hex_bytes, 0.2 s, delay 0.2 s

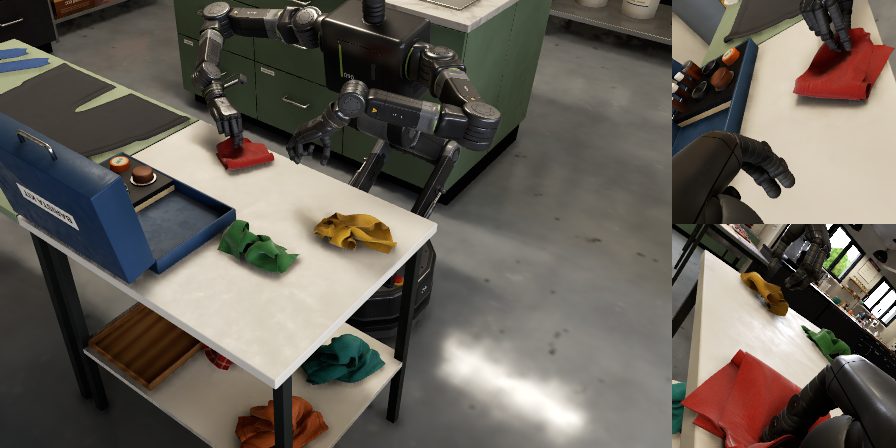R -254 1020 1690, 21 91 -36, 45 -42 -79, 0, tips 13 37 124, 23 47 125, 6 48 124, -10 43 56, -22 42 51. L -36 933 1475, 0 100 0, 98 0 -19, 50, tips 15 -14 124, 24 -79 125, 7 -79 125, -10 -40 66, -22 -39 59. Base. Camera 1044, 2 61 79, 100 -3 0

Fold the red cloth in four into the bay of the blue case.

8097DD7F4800800800FFF7F876884481E89F83980689382E80E7EA8268077F48278008008008008008007A0800800800800800800800800800800800800800800800800800800
